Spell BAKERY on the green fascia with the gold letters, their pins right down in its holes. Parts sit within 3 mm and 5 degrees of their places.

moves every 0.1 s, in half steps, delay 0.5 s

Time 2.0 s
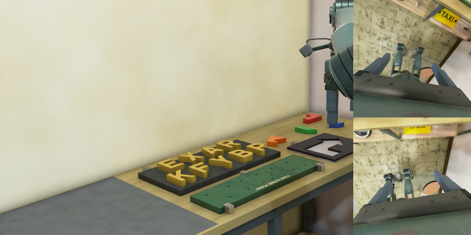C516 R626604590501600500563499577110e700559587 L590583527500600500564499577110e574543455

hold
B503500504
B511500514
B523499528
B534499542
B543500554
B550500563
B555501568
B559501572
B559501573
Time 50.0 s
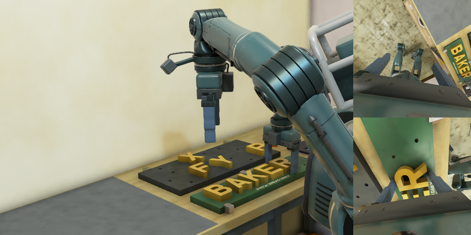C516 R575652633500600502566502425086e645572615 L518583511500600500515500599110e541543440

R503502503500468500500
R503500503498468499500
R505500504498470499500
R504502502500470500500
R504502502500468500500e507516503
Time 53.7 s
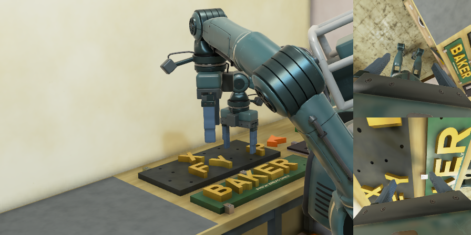C516 R542640643501600500575499434087e619586634 L518582510500600500515500599110e541543440

R487510501e489508500
R496506498e500498500
R500504500e502494501
hold
hold
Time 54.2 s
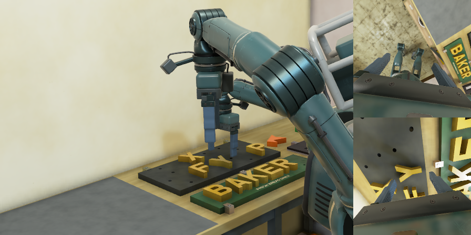C516 R531642646500600499566499425087e602612639 L518583511500600500515500599110e541543440

hold
R501514503500502500500
R502528505500504500500
R503534503
R502532501500500500492
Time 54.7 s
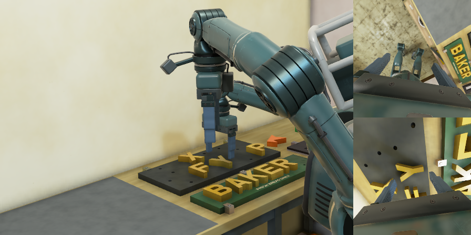C516 R530644646500600500566500425087e601613639 L518583510500600500515499599110e541543440

R500526500500500500500
R500516500
R500508500
hold
hold
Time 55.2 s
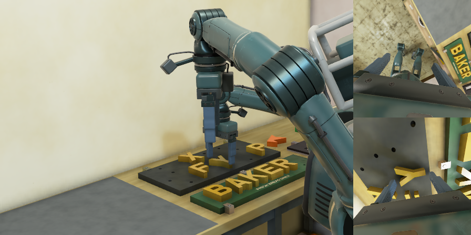C516 R530650647500600500565500424087e603611639 L518583510500600500515499599110e541543440

R500500500500500500476
hold
hold
hold
R500496500
R502480501
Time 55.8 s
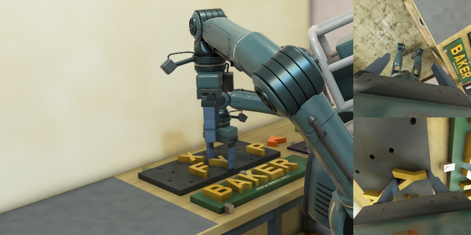C516 R530653647500600500565500424079e604610639 L518583510500600500515499599110e541543440

R508460501
R533446500
R563442498
R589454496
R603474496
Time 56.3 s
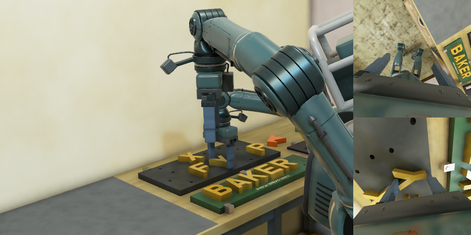C516 R530653647500600500565500424070e604610639 L518583510500600500515500599110e541543440

R611490497497500501500
R611498497
R612502496
R607504496
R602506498500500500500
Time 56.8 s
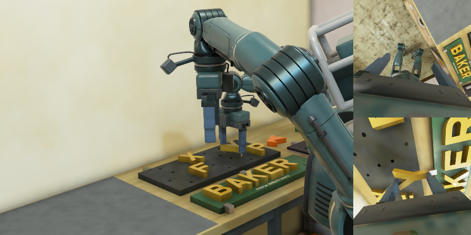C516 R542640646500600501566501425070e617589635 L518583510500600500515499599110e541543440

R594510496
R570516496
R542518499
R517516501e511510494
R505510502
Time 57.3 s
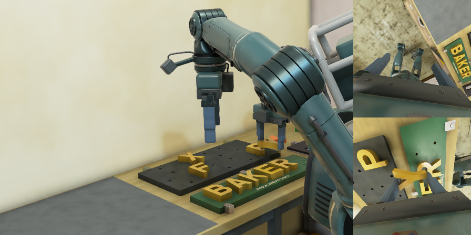C516 R569639646500600500566500425070e642574618 L518583510500600500515499599110e541543440

R500504500
hold
hold
R500500500
R500502500
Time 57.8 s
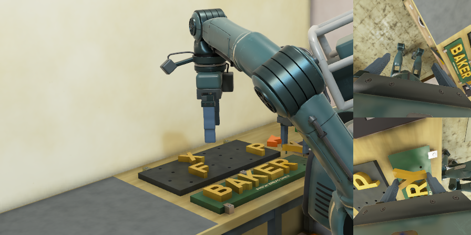C516 R588642645500600500566500425070e653575608 L518583510500600500515499599110e541543440

R501512498
R500522496501500498500
R499526497
R501524498501502498500
R500520500
R500518500
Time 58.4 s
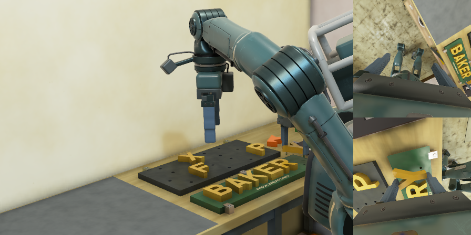C516 R589643645500600500567500425070e653575608 L518583510500600500515499599110e541543440

R500518500
R500522500
R500524500
R500524500
R500522500
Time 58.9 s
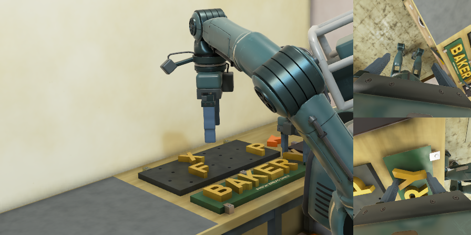C516 R589649645501600501566500425070e653575609 L518583510500600500515499599110e541543440

hold
hold
R500508500
R500504500500500500517
hold
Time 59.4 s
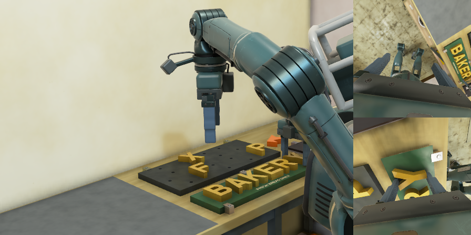C516 R589652645501600501566500425070e652576610 L518583510500600501515499599110e541543440

hold
R500500500
R500496500
R500478500
R501456503
R505430513
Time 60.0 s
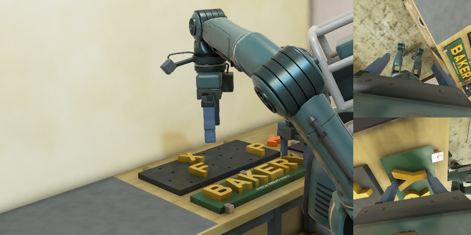C516 R589653645501600501566500425074e652576610 L518583510500600501515499599110e541543440

R507414527e505506498
R510420542e503522512
R510436551e494516517
R507458543
R505474528
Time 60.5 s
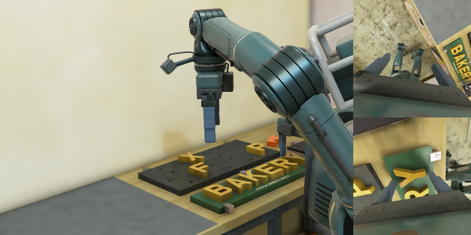C516 R589648645501600501566500425087e652575609 L518583510500600500515500599110e541543440

R504488515
hold
hold
hold
hold
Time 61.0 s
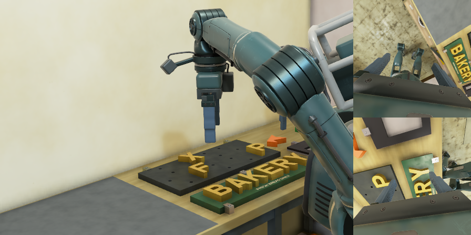C516 R591630654501600501565500424087e652577611 L518583511500600500515500599110e541543440

hold
hold
hold
hold
hold
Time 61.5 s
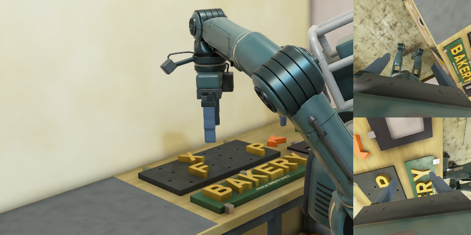C516 R591628657502600501565500424087e651576611 L518583510500600500515499599110e541543440

hold
hold
hold
hold
hold
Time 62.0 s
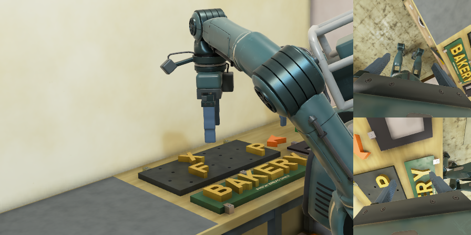C516 R591628657502600501565500424087e651576611 L518583510500600500515499599110e541543440

done
